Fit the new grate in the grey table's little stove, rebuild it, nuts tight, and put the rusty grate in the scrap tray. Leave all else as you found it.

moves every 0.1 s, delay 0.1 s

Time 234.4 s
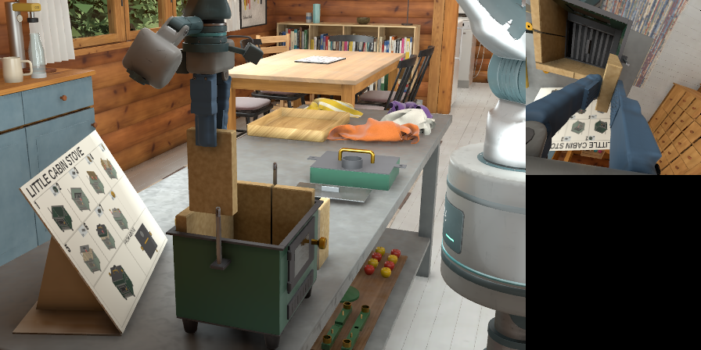C517 R479566499499600499465498406019e565476537

R501518501
R502519502
R501522501
R500530501
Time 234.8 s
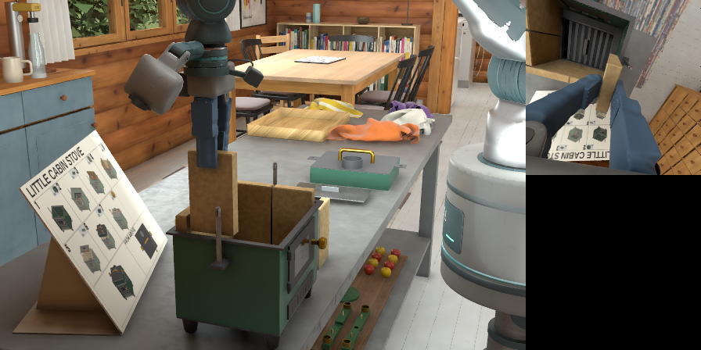C517 R479574499499600499465498406019e563478536

R499538500499500501500
R498542500
R498538500
R499532500
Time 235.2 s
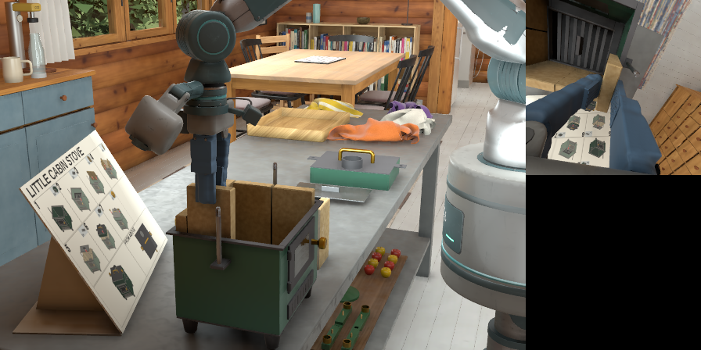C517 R478590499498600498465497406019e559483535

R501526500
R501519500500500500500
R502513501501500499500
R501506501
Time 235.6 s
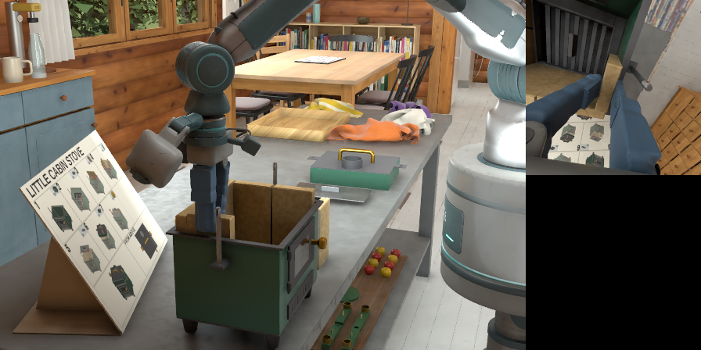C517 R478600498498600498465497406019e556488533

R501502501
hold
hold
R501502501500500500517
hold
